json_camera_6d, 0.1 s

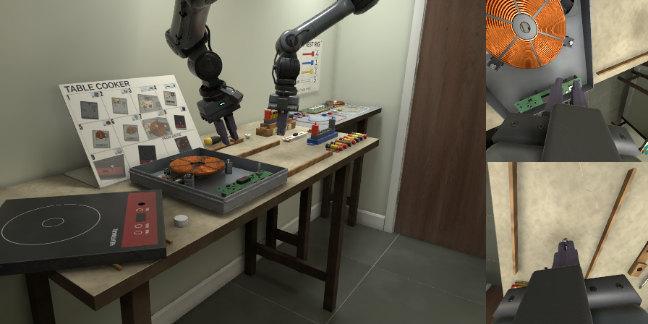R 129 -102 1321, -7 97 24, -97 -13 22, 2. L -37 -66 1055, 27 81 51, 82 -47 32, 18. Base. Camera 1195, 2 -95 -30
{"right": {"position": [0.129, -0.102, 1.321], "rotation": [-0.241, 0.219, -0.945, -0.968, -0.128, 0.217], "gripper": 0.002}, "left": {"position": [-0.037, -0.066, 1.055], "rotation": [-0.508, -0.334, 0.794, 0.818, -0.475, 0.324], "gripper": 0.018}, "base": [0.000, 0.000, 0.000]}

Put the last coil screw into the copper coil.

{"right": {"position": [0.111, -0.094, 1.271], "rotation": [-0.365, 0.047, -0.930, -0.911, -0.223, 0.347], "gripper": 0.000}, "left": {"position": [0.009, -0.087, 1.072], "rotation": [-0.641, -0.264, 0.720, 0.666, -0.657, 0.352], "gripper": 0.018}, "base": [0.000, 0.000, 0.000]}
